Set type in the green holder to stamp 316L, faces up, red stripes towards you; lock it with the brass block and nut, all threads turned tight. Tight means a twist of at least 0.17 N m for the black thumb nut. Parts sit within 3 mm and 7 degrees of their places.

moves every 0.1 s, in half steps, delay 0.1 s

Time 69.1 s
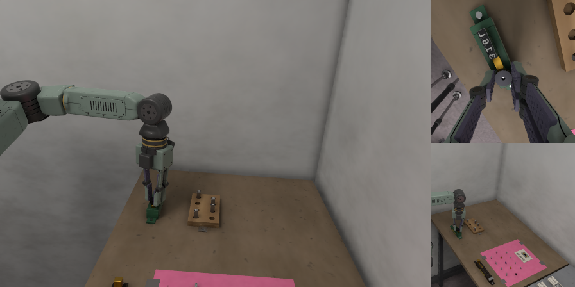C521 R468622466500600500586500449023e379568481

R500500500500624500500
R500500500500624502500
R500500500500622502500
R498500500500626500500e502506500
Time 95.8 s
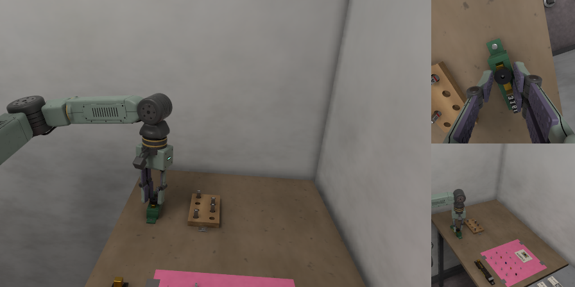C521 R468622466500600500407500536029e381578483

R498436496504492490500e478446490
R494432496508486478540e458460490
R490444492514474462540e424482493
R486458490521464448540
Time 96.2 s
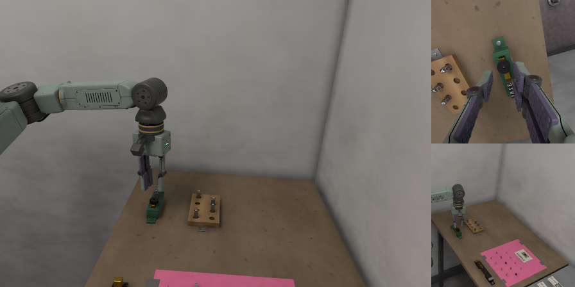C521 R468611465507600503405506531029e377568481

R484468486527458440537
R484470486529460442500e420518489
R488476490524468456500e458538500
R492482494516478470500e488544506
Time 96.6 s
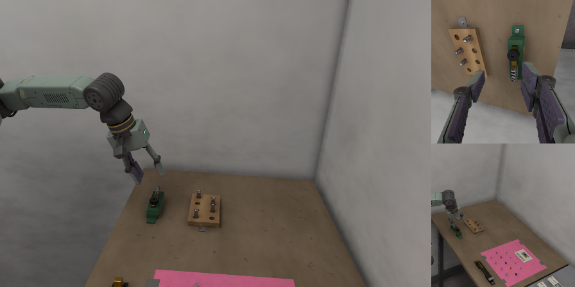C521 R465603463540587527409539510057e358568479

R496492498508488486500e502528506
hold
hold
hold
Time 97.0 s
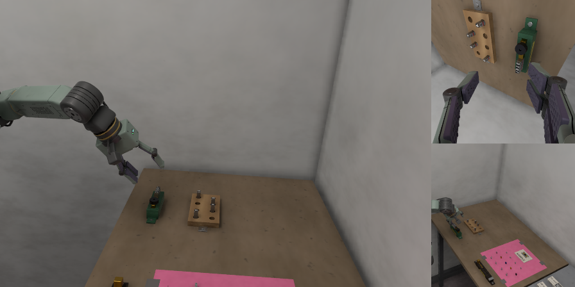C521 R463601462549578538414551504070e356574480

hold
hold
hold
hold
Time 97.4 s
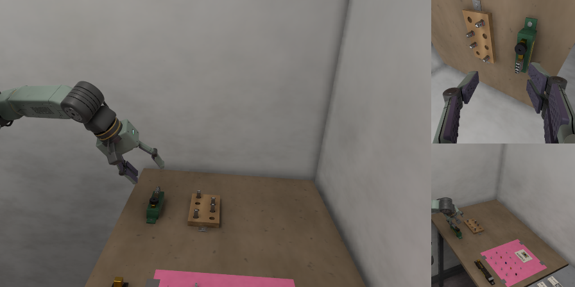C521 R463601462548579538414551504070e356574480

hold
hold
hold
hold
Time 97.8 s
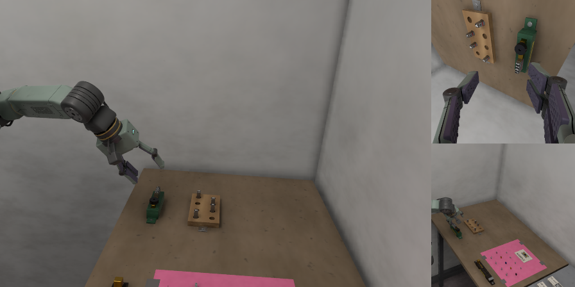C521 R463601462548579538414551504070e356574480

done
